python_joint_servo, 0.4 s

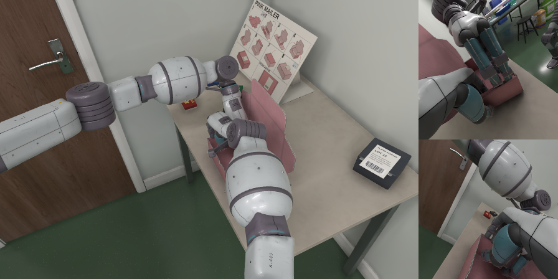R joints 101 21 -78 78 94 -40 -28, 825 166 86, 9 28 -96, 28 92 29, 28, tips 21 34 153, 30 85 155, 6 80 154. L joints 106 21 -75 35 113 -87 -96, 906 170 33, 1 -2 -100, 28 96 -2, 10, tips 22 -45 151, 30 -75 154, 7 -76 154. Torso joints 391. Base. Camera 390 -424 864, 39 57 -72, 78 -62 -7
right.servo_j([1.771, 0.364, -1.369, 1.361, 1.639, -0.705, -0.494])
right.gripper.move(0.028)
right.move_thumb(0.021, 0.034, 0.153)
right.move_index(0.030, 0.085, 0.155)
right.move_middle(0.006, 0.080, 0.154)
left.servo_j([1.847, 0.360, -1.316, 0.607, 1.971, -1.513, -1.681])
left.gripper.move(0.010)
left.move_thumb(0.022, -0.045, 0.151)
left.move_index(0.030, -0.075, 0.154)
left.move_middle(0.007, -0.076, 0.154)
torso.move(0.391)
base.move(0.000, 0.000, 0.000)

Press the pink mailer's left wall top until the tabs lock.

right.servo_j([1.763, 0.335, -1.392, 1.307, 1.647, -0.742, -0.511])
right.gripper.move(0.029)
right.move_index(0.030, 0.073, 0.152)
right.move_middle(0.005, 0.093, 0.160)
left.gripper.move(0.015)
left.move_thumb(0.022, -0.040, 0.151)
left.move_index(0.030, -0.078, 0.154)
left.move_middle(0.007, -0.079, 0.154)
torso.move(0.390)
